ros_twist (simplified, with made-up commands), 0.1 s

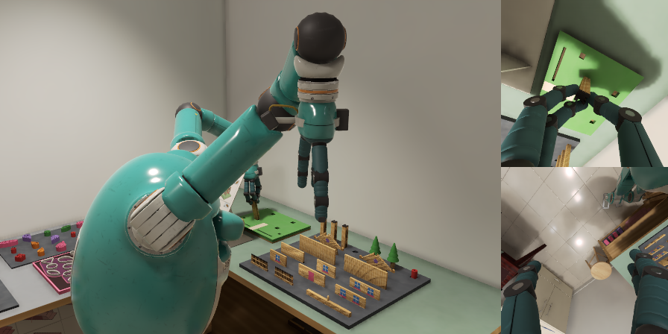R 307 -437 525, 0 0 -100, 0 100 0, 126, tips 0 -75 146, 12 74 147, -12 74 147. L 235 706 97, 11 -6 -99, 45 90 -1, 1, tips 0 10 145, 12 -16 146, -12 -1 144. Base. Camera 201 -1184 789, 1 96 -28, 100 -1 0

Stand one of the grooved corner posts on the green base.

right_twist: {linear: {x: 0.000, y: 0.000, z: 0.000}, angular: {x: 0.00, y: 0.00, z: 0.00}}
right_gripper: {position: 0.126}
right_thumb: {thumb_x: 0.000, thumb_y: 0.000, thumb_z: 0.000}
right_index: {index_x: 0.000, index_y: 0.000, index_z: 0.000}
right_middle: {middle_x: 0.000, middle_y: 0.000, middle_z: 0.000}
left_twist: {linear: {x: 0.026, y: -0.003, z: -0.013}, angular: {x: 0.02, y: 0.24, z: 0.00}}
left_gripper: {position: 0.000}
left_thumb: {thumb_x: 0.000, thumb_y: 0.000, thumb_z: 0.000}
left_index: {index_x: 0.000, index_y: 0.000, index_z: 0.000}
left_middle: {middle_x: 0.000, middle_y: 0.000, middle_z: 0.000}
cmd_vel: {linear: {x: 0.000, y: 0.000}, angular: {z: 0.00}}
